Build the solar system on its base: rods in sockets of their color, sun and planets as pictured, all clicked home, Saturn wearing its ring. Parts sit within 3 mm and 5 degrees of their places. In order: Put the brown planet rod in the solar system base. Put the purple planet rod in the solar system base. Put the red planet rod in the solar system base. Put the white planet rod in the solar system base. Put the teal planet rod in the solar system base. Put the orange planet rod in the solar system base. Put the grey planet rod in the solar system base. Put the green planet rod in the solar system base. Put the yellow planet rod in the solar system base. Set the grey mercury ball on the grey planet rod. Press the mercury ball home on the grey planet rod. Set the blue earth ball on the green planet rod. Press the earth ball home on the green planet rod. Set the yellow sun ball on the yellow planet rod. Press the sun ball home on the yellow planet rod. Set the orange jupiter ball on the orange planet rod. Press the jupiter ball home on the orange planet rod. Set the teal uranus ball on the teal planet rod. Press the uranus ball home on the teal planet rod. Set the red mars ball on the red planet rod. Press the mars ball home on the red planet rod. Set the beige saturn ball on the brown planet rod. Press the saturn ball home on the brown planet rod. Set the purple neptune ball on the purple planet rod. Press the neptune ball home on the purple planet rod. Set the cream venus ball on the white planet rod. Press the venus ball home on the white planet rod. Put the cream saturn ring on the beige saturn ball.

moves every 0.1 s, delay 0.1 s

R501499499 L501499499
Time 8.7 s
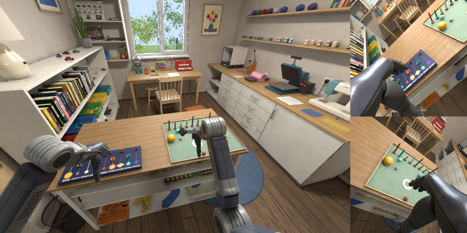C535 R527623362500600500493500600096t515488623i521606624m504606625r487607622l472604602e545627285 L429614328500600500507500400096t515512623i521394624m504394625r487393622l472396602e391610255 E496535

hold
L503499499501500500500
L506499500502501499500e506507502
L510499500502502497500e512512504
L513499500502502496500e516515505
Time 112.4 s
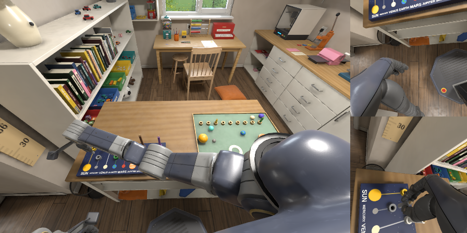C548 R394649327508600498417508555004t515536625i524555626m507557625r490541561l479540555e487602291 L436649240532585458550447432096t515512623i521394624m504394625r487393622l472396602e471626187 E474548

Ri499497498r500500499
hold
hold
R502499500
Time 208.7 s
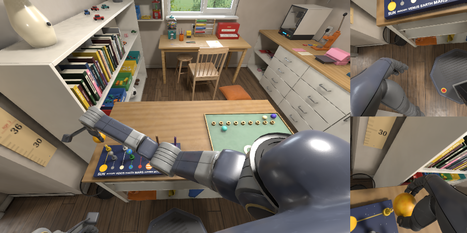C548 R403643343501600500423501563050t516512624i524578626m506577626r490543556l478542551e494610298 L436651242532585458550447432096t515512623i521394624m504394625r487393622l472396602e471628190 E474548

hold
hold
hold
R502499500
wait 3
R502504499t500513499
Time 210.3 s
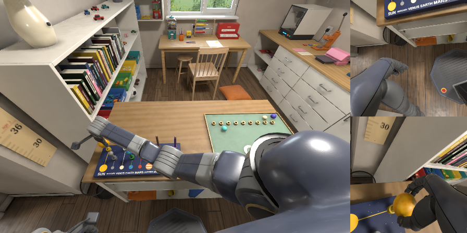C548 R404657343501600500423500563050t515512624i524578626m506577626r490543556l478542551e496613297 L436651242532585458550447432096t515512623i521394624m504394625r487393622l472396602e471628190 E474548

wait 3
Rt500506499i500497499m500497499
Rt500499500i500499500m500499500
Rt500498500i500502500m500502500
Rt500498500i500503500m500503500
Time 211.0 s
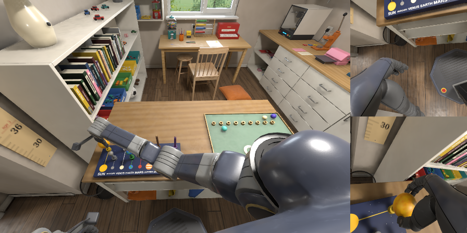C548 R404657343500600500423500563052t515511624i524578625m506578626r490543556l478542551e496613297 L436651242532585458550447432096t515512623i521394624m504394625r487393622l472396602e471628190 E474548

Rt500498500i500503500m500503500
hold
R502495500t500501500i500502500m500502500r500499504l501499504
R502486500t500502500r500499503l500499503
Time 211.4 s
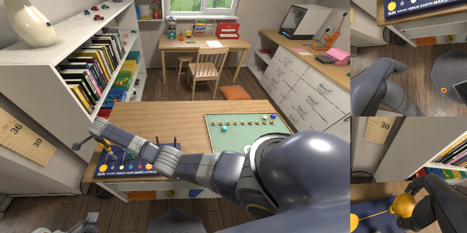C548 R404657343501600500423500563057t515509624i524581625m506581626r490543556l478542551e496613297 L436651242532585458550447432096t515512623i521394624m504394625r487393622l472396602e471628190 E474548

R503481499r500498507l501498506
R504481499r500499504l500499503
R504487499t500501500l500500503
R502494499r500500502l500500502
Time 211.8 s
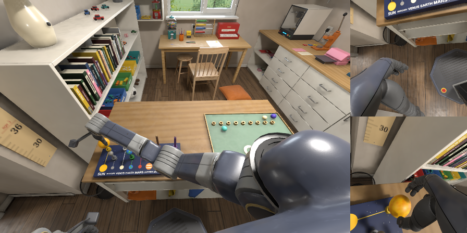C548 R405649343500600500423500564057t515511624i524582625m506582626r490541562l478539556e496613297 L436651242532585458550447432096t515512623i521394624m504394625r487393622l472396602e471628190 E474548

Rr500500502
Rr500500502
Rt500508500i499491500m500491500r500500502l501500502
Rt500512500i499488500m500488500
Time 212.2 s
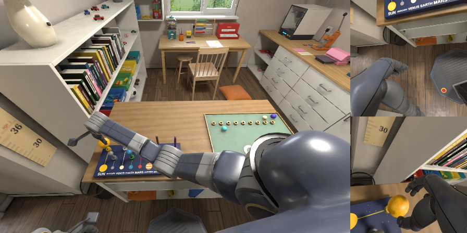C548 R405649343500600500423500564053t515512624i524581625m506580626r490541565l478539559e496613297 L436651242532585458550447432096t515512623i521394624m504394625r487393622l472396602e471628190 E474548

Rt500512500i500488500m500488500
Rt500511500i500489500m500489500
Rt500509500i500495500m500494500
Rt500503500i500495500m500496500
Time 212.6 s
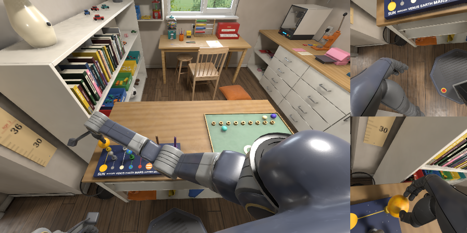C548 R405649343500600500423500564024t515527625i524566626m506566626r490541566l479539560e496613297 L436651242532585458550447432096t515512623i521394624m504394625r487393622l472396602e471628190 E474548

Ri500499500
Rt500506498i500495499m500495498l500500499
R501501499t500502500i500499500m500499500l500499500
R501504499t500506499i500496499m500497499l500500499
R501506499t500499501i500501501m500502501l501500500
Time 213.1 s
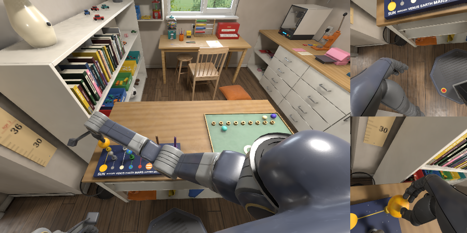C548 R405649343500600500423500564017t515531624i524563625m506562625r490541566l478539560e496613297 L436651242532585458550447432096t515512623i521394624m504394625r487393622l472396602e471628190 E474548

R502508499i500501500
R503511499
R503514499t500498500m500504502
R503516498
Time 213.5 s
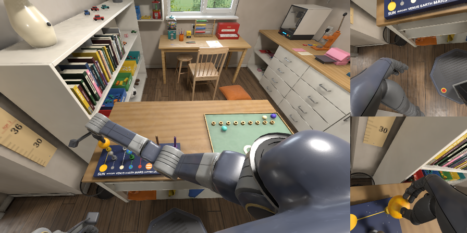C548 R404650344499600501423498563017t515530624i524563625m506561624r490541566l479539559e496613297 L436651242532585458550447432096t515512623i521394624m504394625r487393622l472396602e470628190 E474548

R503518498m500504503
R504519498m501505503
R505520498m501506504
R505515498t500496500i500504500m501511504
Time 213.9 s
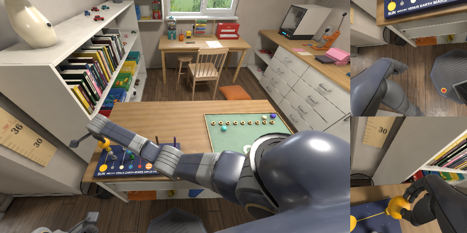C548 R403651344498600502423497563019t515529624i524564625m506561623r490541566l479539559e496613298 L436651243531585458550447432096t515512623i521394624m504394625r487393622l472396602e470628191 E474548

R504505498i500504500m501512505
R504499498t500493500i500507500m500515505
R502496499t500496500i500504500m500512503
R501494499t500493500i500509500m499506499
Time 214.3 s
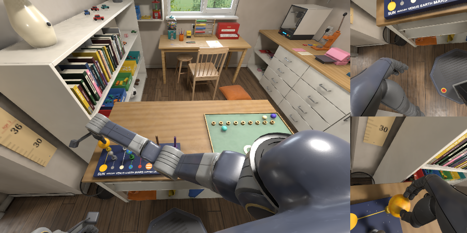C548 R405651344500600500423500564033t515524624i524569625m507575627r490541566l479539559e496613297 L435651243532585457550447432096t515512623i521394624m504394625r487393622l472396602e470628190 E474548

Rt500488500i500513500m500507498
Ri500511500m500505498
Ri500506500m500503499
hold
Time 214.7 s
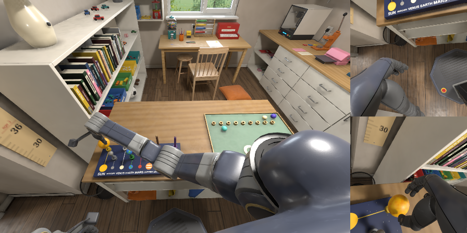C548 R405650343500600500423500564055t515512624i524582625m506582626r490541566l479539559e496613297 L436651242532585458550447432096t515512623i521394624m504394625r487393622l472396602e471628190 E474548

hold
R501505500
R501514499
R501520499
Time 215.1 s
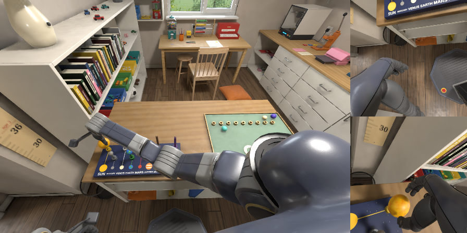C548 R405653343501600500423500564056t515511624i524582625m506582625r490541566l479539559e497613297 L436651242532585458550447432096t515512623i521394624m504394625r487393622l472396602e471628190 E474548

R500518499
R500512499
R501505499
hold
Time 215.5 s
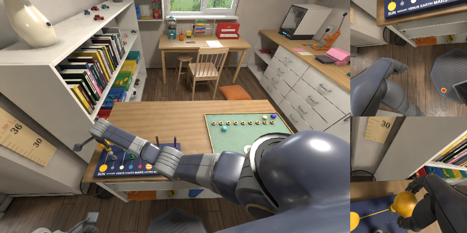C548 R404659343501600500423500563057t515511624i524583625m506582625r490541566l479539559e497614296 L436651242532585458550447432096t515512623i521394624m504394625r487393622l472396602e471628190 E474548

hold
Rt500506500i500495500m500495500
hold
Rt500501500i500499500m500499500
Rt501512499i499495500m500495499r500500499l500500499
Rt502529494i499486498m500487496r500500497l500500498
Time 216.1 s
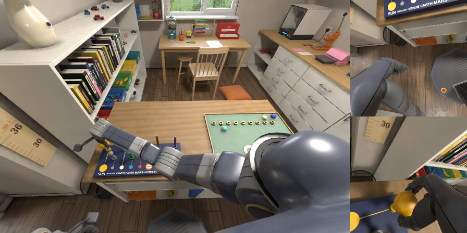C548 R404659343500600500423500564052t515514624i524581625m506580626r490541566l479539559e497614296 L436651242532585458550447432096t515512623i521394624m504394625r487393622l472396602e471628190 E474548

Rt504543486i498478496m499479493l500500497
R501498499t504541487r500500497
R501496500t503538489i498478496r500500497l501501498
R501495500t503532491i498482497m500483496l501501498
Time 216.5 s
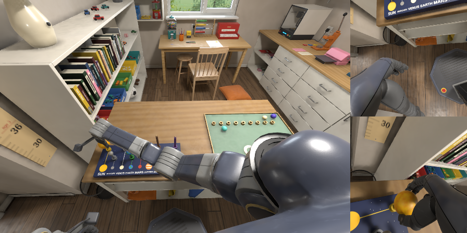C548 R405659343501600500423500564048t515517624i524580625m506579625r490540562l479540556e497614296 L436651242532585458550447432096t515512623i521394624m504394625r487393622l472396602e471628190 E474548

Rt502526494i499485498m500487497r500500497l501501498
Rt501518497i499489499m501491499l500500498
R501496499t501513498i499492499m501493499r500501497l500500498
Rt500510499i499493499m501495499l500500498
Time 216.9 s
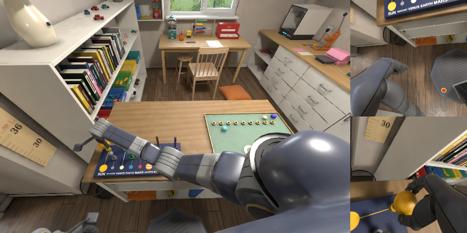C548 R405658343501600500423500564049t515515624i524580626m506579626r490541559l479540553e497614296 L436651242532585458550447432096t515512623i521394624m504394625r487393622l472396602e471628189 E474548

Rt500505499i499497499m500497499r500500499l500500499
Rt500501500i501500500m499500500r500499501l500500501
Rt500499500i500501500m499501500
Rt500498500i500503500m500503500
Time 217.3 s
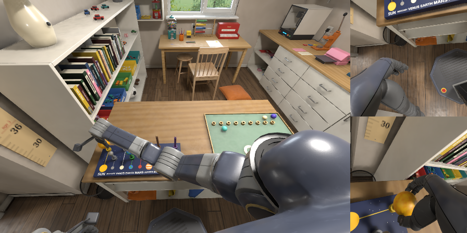C548 R405658343500600501423500564053t515513625i525582625m505580626r490540559l478540553e497614296 L436651242532585458550447432096t515512623i521394624m504394625r487393622l472396602e471628189 E474548

Rt500497500i500504500m500504500r500500501
Rt500491499i500507500m500508499r500500502l501500502
Rt500490500i500508500m500508500r500500503l501499503
Rt500493500i499504500m501505500r500500504l501498503
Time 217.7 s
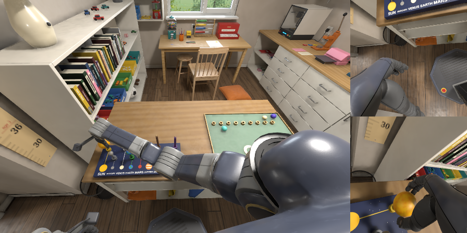C548 R404658343500600500423500563067t515506624i524589625m506588625r490540561l479540555e497614296 L436651242532585458550447432096t515512623i521394624m504394625r487393622l472396602e471628190 E474548

Rt500498500r500500504l500499503
hold
R502494499i500499500r500500502
R502485500l500500502
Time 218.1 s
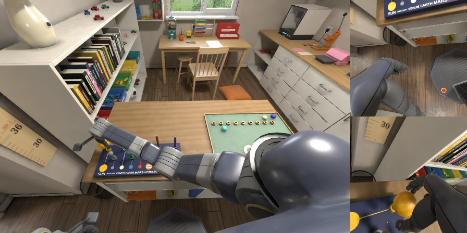C548 R405657343500600500423500563071t515504624i524590625m507589626r490540565l479539558e497614296 L436651242532585458550447432096t515512623i521394624m504394625r487393622l472396602e471628190 E474548

R509474502500502500500
R522463506500505500500e510505506
R536467510500508500500r500500501
R548483514500512500500
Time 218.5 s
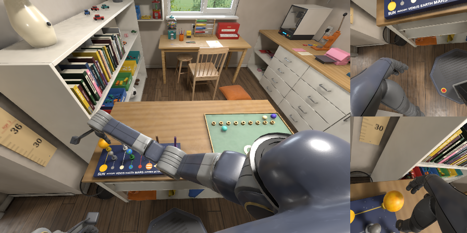C548 R413644346500600501428499569070t515504624i524589625m507589626r490540566l479539560e501616298 L436651242532585458550447432096t515512623i521394624m504394625r487393622l472396602e471628190 E474548

R554495517500514500500t500504500i500498500m500499499
R556500518500514500500t501511500i500495500m500495499r500501498l500500498
R557502518500514500500t500505500i500498500m500498500r499500500l500500499
R556503517499514499500t500498500
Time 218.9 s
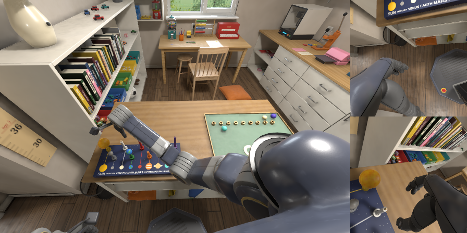C548 R437643353499600501444499583060t515511624i524586625m507586625r490540565l478539559e513625295 L436651242532585458550447432096t515512623i521394624m504394625r487393622l472396602e470628190 E474548

R556503517499514499500r500500501l501500501
R556503517500514499500i500501500
R556503517500514500500
R556502517500514500500
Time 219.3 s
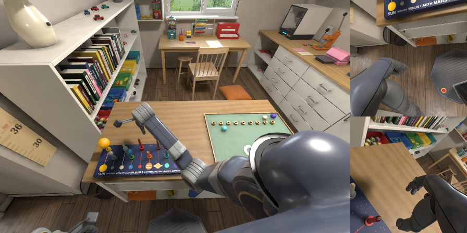C548 R462644361499600500463499593066t515506624i524587625m507587625r490540566l479539560e523631291 L436651242532585458550447432096t515512623i521394624m504394625r487393622l472396602e470628190 E474548

R555502516500514499500
R555502515500514499500
R556502514500514500500
R556503512500514500500
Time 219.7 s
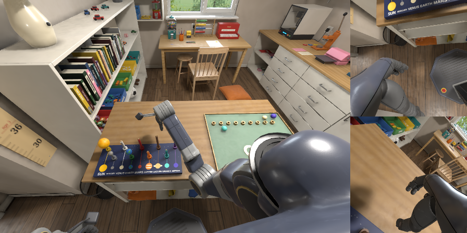C548 R486645369499600500484500599066t515506624i524587625m507587625r490540566l479539560e530633287 L436651242532585458550447432096t515512623i521394624m504394625r487393622l472396602e470628190 E474548

R555503511500514499500
R556502510500514499500
R556502509500514500500
R556502507500514500500
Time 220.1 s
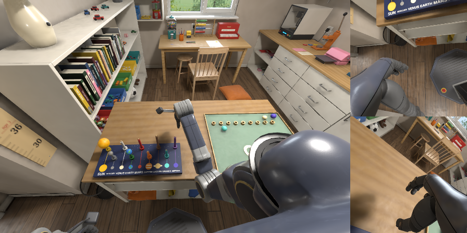C548 R511646374500600500506500600066t515506624i524587625m507587625r490540566l479539560e534635284 L436651242532585458550447432096t515512623i521394624m504394625r487393622l472396602e470628190 E474548

R557502506500514499500
R557502505501514499500
R557502503501514500500
R557502502500514500500
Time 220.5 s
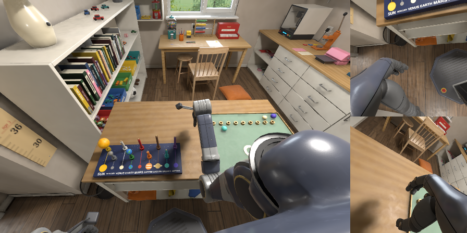C548 R537648376500600501527499596066t515506624i524587625m507587625r490540566l479539560e537635283 L436651242532585458550447432096t515512623i521394624m504394625r487393622l472396602e470628190 E474548

R556502501500514500500
R556502499500514500500
R557502498500514499500
R557501497500514499500
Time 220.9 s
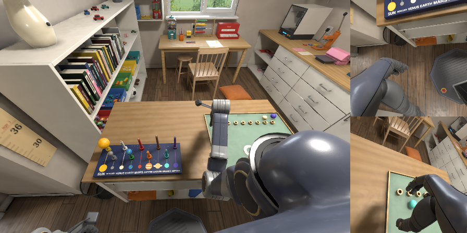C548 R562649376500600500548500588066t515506624i524587625m507587625r490540566l479539560e539635286 L436651242532585458550447432096t515512623i521394624m504394625r487393622l472396602e470628190 E474548

R557502495500514500500
R556502494500514500500
R556502493501514499500
R556502491501513499500
